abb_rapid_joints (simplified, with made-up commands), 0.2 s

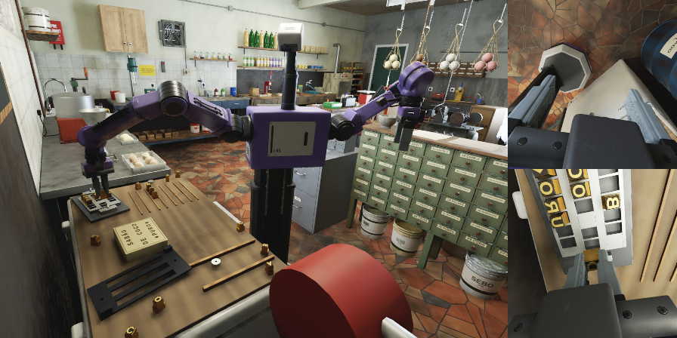R joints 134 40 -80 83 67 -70 56, 148 -749 98, 0 0 -100, -58 82 0, 17. L joints 170 56 36 112 -10 -118 138, 400 289 338, 1 0 -100, 87 -50 1, 94. Torso joints 755. Base. Camera 1165 -367 562, -92 19 -36, 19 98 3
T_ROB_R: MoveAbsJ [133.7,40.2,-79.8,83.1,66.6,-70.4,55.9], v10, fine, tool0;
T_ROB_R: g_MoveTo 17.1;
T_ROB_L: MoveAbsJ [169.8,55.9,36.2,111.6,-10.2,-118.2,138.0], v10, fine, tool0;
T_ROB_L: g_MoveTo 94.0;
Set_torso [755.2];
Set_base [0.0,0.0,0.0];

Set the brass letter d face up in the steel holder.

T_ROB_R: MoveAbsJ [133.3,40.8,-79.2,82.9,66.5,-69.8,55.6], v30, fine, tool0;
T_ROB_R: g_MoveTo 0.2;
T_ROB_L: MoveAbsJ [169.9,55.9,36.1,111.6,-10.2,-118.3,138.0], v10, fine, tool0;
